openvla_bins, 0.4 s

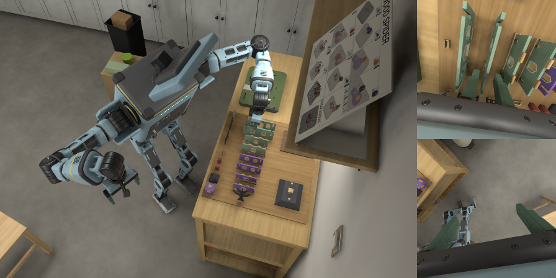R -328 205 1370, 1 56 83, -72 58 -38, 110. L 253 -77 1875, 0 56 83, -28 80 -54, 28. Base. Camera 1634, -1 -56 -83

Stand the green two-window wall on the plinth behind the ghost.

128 128 128 128 128 128 255 127 143 150 128 128 128 66 128 128 128
